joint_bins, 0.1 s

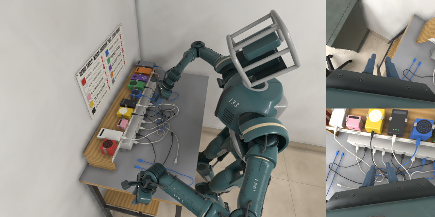R joints 74 69 -82 130 57 -70 55, 446 -244 196, 50 8 -86, 16 -99 1, 29. L joints 81 64 -84 104 69 -70 43, 535 323 203, 43 0 -90, 0 -100 0, 28. Torso joints 425. Base. Camera 425 674 1060, -2 -71 -71, -100 3 -1

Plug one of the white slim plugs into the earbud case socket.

128 128 128 128 128 128 128 68 128 128 128 128 128 128 128 65 128 132 132 132
